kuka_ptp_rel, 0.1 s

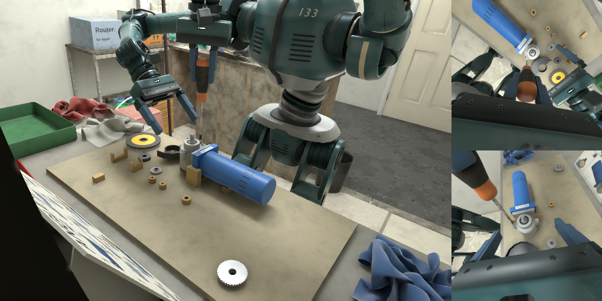R joints 73 63 -85 116 -63 48 -54, 395 -107 136, -1 77 -64, 100 1 0, 110. L joints 131 2 -111 97 -49 71 108, 357 -60 252, 0 0 -100, 47 -88 0, 29. Torso joints 423. Base. Camera 875 405 438, -71 -52 -47, -62 78 7

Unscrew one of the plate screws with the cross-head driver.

R: PTP_REL {A1 0.01, A2 -0.08, A3 -0.02, A4 -0.07, A5 -0.03, A6 0.01, A7 0.03}
L: PTP_REL {A1 -1.90, A2 0.67, A3 1.84, A4 -0.01, A5 -2.02, A6 1.58, A7 -10.15}
L: GRIP(0.0)
